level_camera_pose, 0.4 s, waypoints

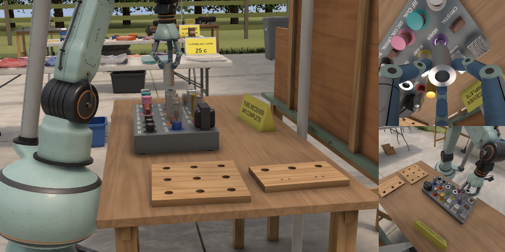R -81 226 1723, 1 100 3, 93 -2 37, 34, tips 0 -25 146, 22 13 146, -22 12 146. Base. Camera 459, 0 26 97, 100 2 0
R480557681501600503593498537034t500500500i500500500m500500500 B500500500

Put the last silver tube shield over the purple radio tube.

R480563681502600502593498537019t500512495i484490493m515491493
